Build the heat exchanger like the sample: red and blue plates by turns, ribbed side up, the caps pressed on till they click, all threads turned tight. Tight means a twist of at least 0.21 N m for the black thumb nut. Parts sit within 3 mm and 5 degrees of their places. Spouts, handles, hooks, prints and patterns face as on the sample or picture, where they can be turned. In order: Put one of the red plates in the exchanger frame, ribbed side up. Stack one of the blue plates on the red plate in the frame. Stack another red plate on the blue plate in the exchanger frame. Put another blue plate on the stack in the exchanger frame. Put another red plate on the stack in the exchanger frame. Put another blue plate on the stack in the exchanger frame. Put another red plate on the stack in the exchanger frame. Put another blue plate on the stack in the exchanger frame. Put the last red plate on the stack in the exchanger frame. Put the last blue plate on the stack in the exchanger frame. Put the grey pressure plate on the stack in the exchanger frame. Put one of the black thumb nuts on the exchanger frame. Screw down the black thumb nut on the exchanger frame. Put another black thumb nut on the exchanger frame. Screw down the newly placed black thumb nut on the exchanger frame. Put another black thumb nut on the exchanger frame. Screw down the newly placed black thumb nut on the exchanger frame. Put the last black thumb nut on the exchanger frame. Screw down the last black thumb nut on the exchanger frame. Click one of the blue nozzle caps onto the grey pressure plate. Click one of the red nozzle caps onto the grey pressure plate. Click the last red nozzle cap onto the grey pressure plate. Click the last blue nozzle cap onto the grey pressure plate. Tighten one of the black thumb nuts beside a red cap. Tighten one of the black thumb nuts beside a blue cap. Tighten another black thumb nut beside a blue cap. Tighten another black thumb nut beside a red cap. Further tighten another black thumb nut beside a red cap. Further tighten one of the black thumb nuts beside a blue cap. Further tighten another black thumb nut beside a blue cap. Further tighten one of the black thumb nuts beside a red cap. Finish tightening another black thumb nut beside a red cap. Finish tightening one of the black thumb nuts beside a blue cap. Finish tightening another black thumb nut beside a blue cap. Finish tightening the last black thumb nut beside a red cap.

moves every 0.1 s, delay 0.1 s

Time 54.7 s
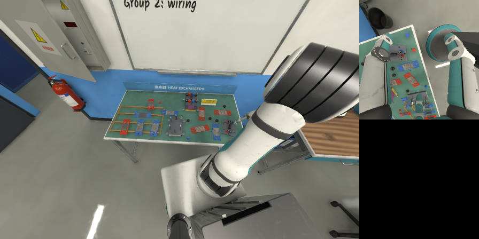C555 R608657346500600500404500472158t500410647i585472647m553573647r447573647l415472647e552530290

hold
R500502500
R500508500e500509500
R500517499e499518499
R499523499e500523500
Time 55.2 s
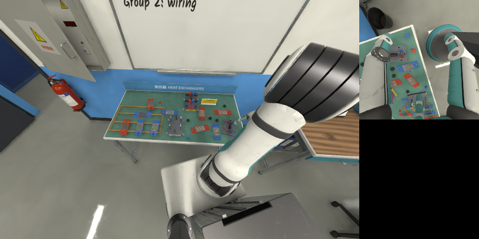C555 R608657346500600500404500472158t500410647i585472647m553573647r447573647l415472647e553529290

R500526500e502522502
R500524500e502522502
R500522499e500521500
R499520499e499521499
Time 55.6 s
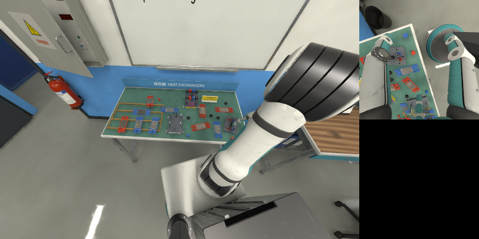C555 R608659346500600500404500472158t500410647i585472647m553573647r447573647l415472647e553529290

R499518500e498521498
R500512500e497518497
hold
hold
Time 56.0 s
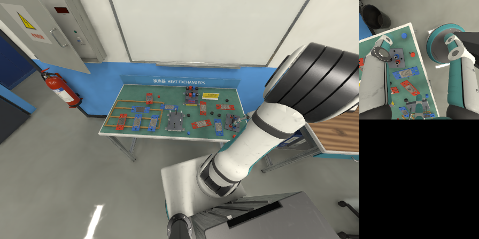C555 R608657346500600500404500472158t500410647i585472647m553573647r447573647l415472647e553530290

hold
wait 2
Ri501500500l499500500
Ri506498497l494498497
Ri515495492l485495492
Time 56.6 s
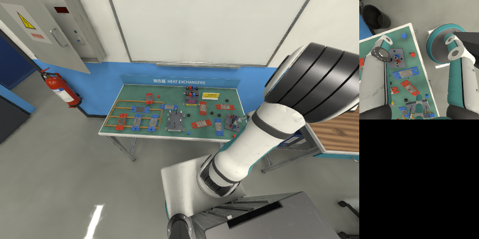C555 R608657346500600500404500472158t500410647i586472647m553573647r447573647l414472647e553530290

Ri517494490l483494490
Ri520494487l480494487
Ri514495489l486495489
Ri510497492l490497492
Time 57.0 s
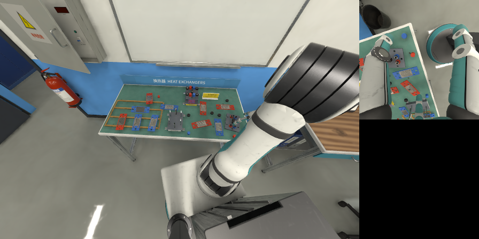C555 R608657346500600500404500472158t500410647i603466637m553573647r447573647l397466637e553530290

hold
Ri504499496l496499496
R500498500t500502500i502500498m499498500r501498500l498500498
R500494500t500506500i501500499m497495500r503495500l499500499
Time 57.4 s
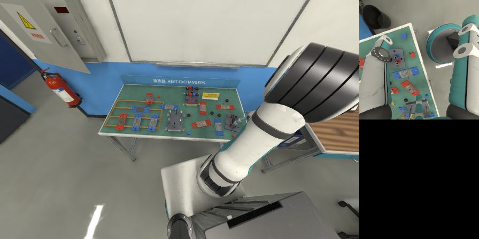C555 R608657346500600500404500472158t500410647i612464630m553573647r447573647l388464630e553530290

R499491500t500509500m495493500r505493500
R496494501500502500500t500510500m494492500r506492500
R493498503500505500500t500510500m494492500r506492500
R488499507500509500500t500507500m494491500r506491500
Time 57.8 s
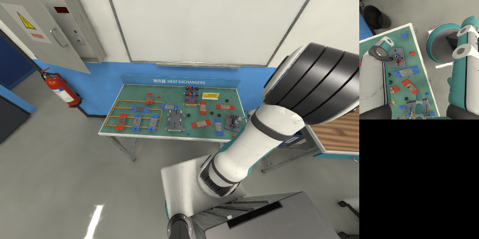C555 R607655347500600500404500474146t500419647i611464631m548565647r452565647l389464631e551530289

R483499511500512500500t500506500m494491500r506491500
R480500513500514500500t500505500m493491500r507491500
R479500513500515500500t500506500m493491500r507491500
R479500512500516500500t500507500m493491500r507491500
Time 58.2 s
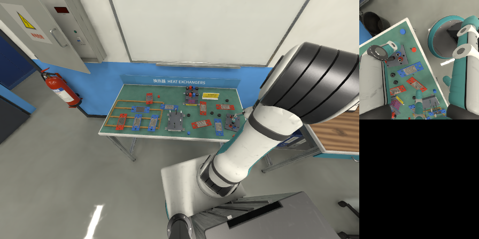C555 R600655351500600500400500490122t500428647i611464631m540555647r460555647l389464631e549530289

R479500512500516500500t500508500m493491500r507491500
R480499513501515501500t500508500m493491500r507491500
R480499513501515501500t500508500m493491500r507491500
R480500513500515500500t500508500m493491499r507491499
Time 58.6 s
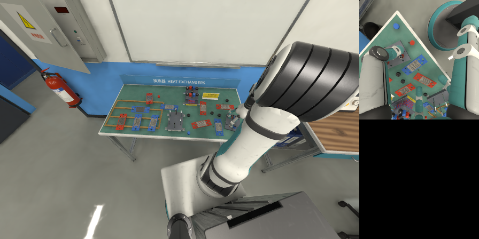C555 R591655356500600500401500514099t500437647i611464631m532544647r468544647l389464631e547529289

R479500513500515500500t500508499m493490494r507490494
R479499513500515501500t500509499m497495498r503495498
R480499513500515501500t500510500m498497497r502497497
R480500513500515500500t500511498m499498497r502498497
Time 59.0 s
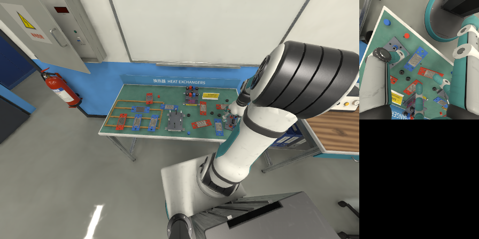C555 R582654362500600500407500536074t500447646i611464631m524533643r476533643l389464631e546530291

R479500513501515500500t500511494
R479499512501515500500t500504499i501499499m497495497r503496497l499499499
R480499512500515500500t500498502i502499498m500500499r499500500l498499498
R480500513500515501500t500502498r499500500
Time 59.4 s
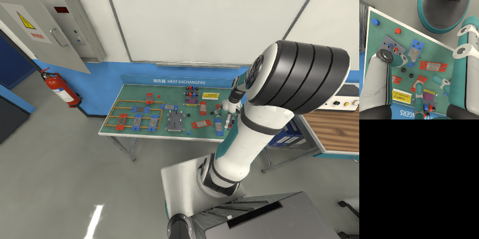C555 R573655368501600500417500556061t500460643i611464631m523531640r478531640l389464631e544530293

R480500513500515501500t500509496i499500500m497496498r503496498l501500500
R480501512500515500500t500516493i496501504m493491496r507491496l504501504
R480505512501515500500t500499499i501500499m500501500r500501500l499500499
R480517513501516500500t500495500
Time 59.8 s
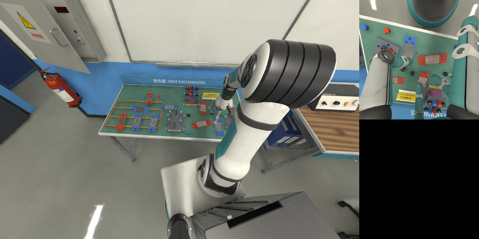C555 R564655374500600499433501574051t500467640i610464632m520527639r480527639l390464632e543530296

R480529513500516501500
R480539513500515501500m502503501r498503501
R480543513501515500500
R480544512501515500500
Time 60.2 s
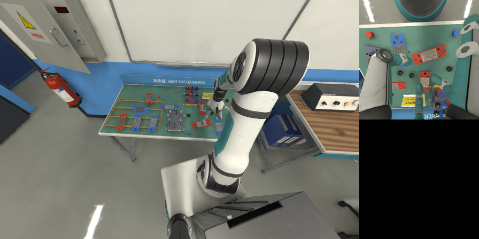C555 R555666380500600499452501588059t500462640i613463629m522531640r478530640l387463629e543534307

R481544511501514500500
R484543510500512501500
R487539507500509501500
R492527504501506500500
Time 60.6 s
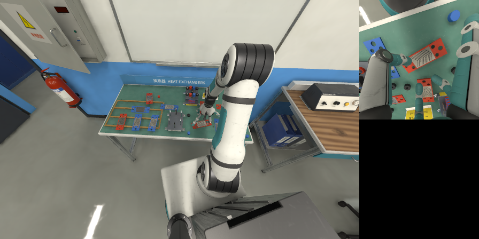C555 R547686385500600499471501596060t500462640i613463629m522531640r478531640l387463629e542543323

R497515501501503500500
R500508500
R500505500
R500505499
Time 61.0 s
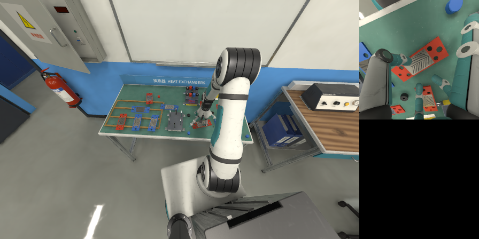C555 R545695386500600500477500597060t500462640i613463629m522531640r478531640l387463629e541548329

R500504499
hold
hold
hold
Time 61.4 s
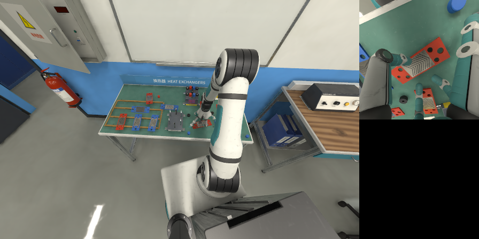C555 R545697386500600500477500597060t500462640i613463629m522531640r478531640l387463629e541549331

hold
R501499499
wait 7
R501500499
R501505499
R500511499
R500513499
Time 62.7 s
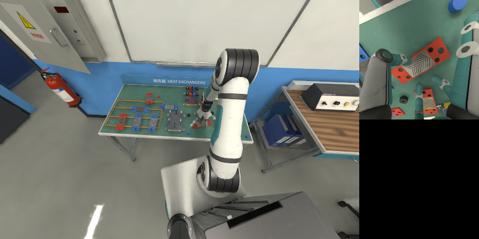C555 R545698386500600500477500597060t500462640i613463629m522531640r478531640l387463629e541549331

R500512498
R501509499
R501506499
R500504499
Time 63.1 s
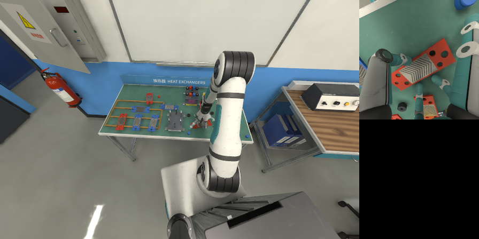C555 R545703386500600500477500597060t500462640i613463629m522531640r478531640l387463629e542553335

R500503499t500500499
hold
hold
Rt500501499m499498498r501499498
Rt500501500m497496494r503496494
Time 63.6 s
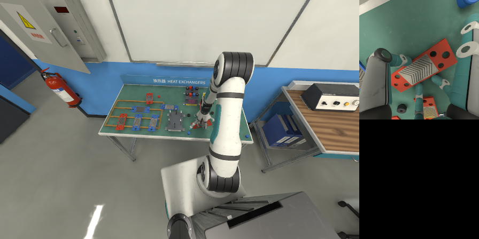C555 R545704386500600500477500597060t500462639i613463629m522531640r478531640l387463629e542553335

hold
Rt500504500i499500501m500499501r500499501l501500501
Rt500507498i496501503m500498503r500498503l504501503
Ri496501504l504501504
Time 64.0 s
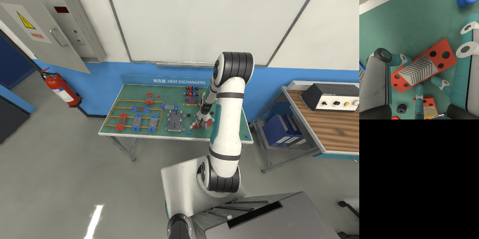C555 R545704386500600500477501597058t500462639i613463629m521530637r479530637l387463629e542553335

Rt500505498i496501504m499496500r500496500l504501504
Rt500503499i495502504r501497499l505502504
R500501498i498501502l502501502
R500500498t500503499i498501501m498496498r502496498l502501501
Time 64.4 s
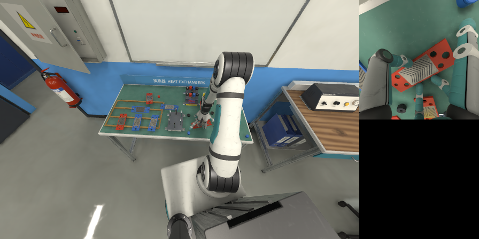C555 R545704386500600500477500597056t500465638i607465634m521530639r479530639l393465634e542553335

R500499498t500504499i497501502l503501502
R500498498t500505498i497501502m497495497r503495497l503501502
R501497499t500507497i495502504m497495497l505502504
R501493499
R500489499t500509495i495502503m498494497r502494497l505502503
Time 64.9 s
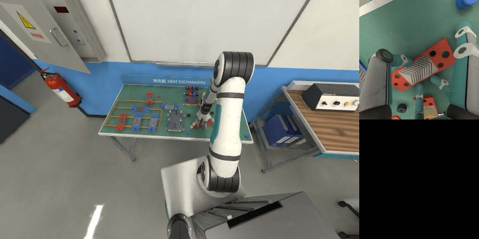C555 R545703386500600500477500597054t500465638i604466637m519529638r481529638l396466637e542553335

R500486499
R500486500t500510494i497501502m498493497r502492497l503501502
R501490500t500511494i496501502m498492497l504501502
Rt500512493i496501503m498491496r503491496l504501503
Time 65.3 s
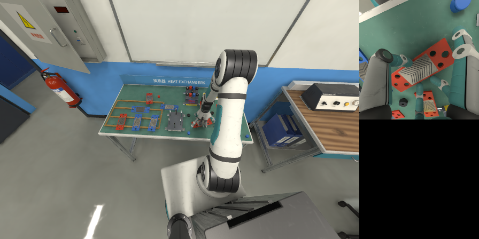C555 R545698386500600500477500597054t500465638i599468640m519529638r481529638l401468640e541549332

Rt500513493i495501503l505501503
hold
R500498499t500514492i497501502m497489496r503489496l503501502
R497493500500503500500
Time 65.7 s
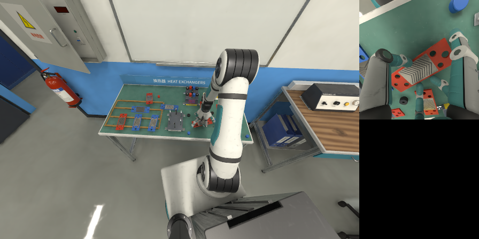C555 R545698386500600500477500597054t500465638i594469643m519529638r481529638l406469643e541549331

R494486500500507500500i498501501l502501501
R485471501501516500500
R476459501500525500500
R469458501500532500500i498500500m498489495l502500500
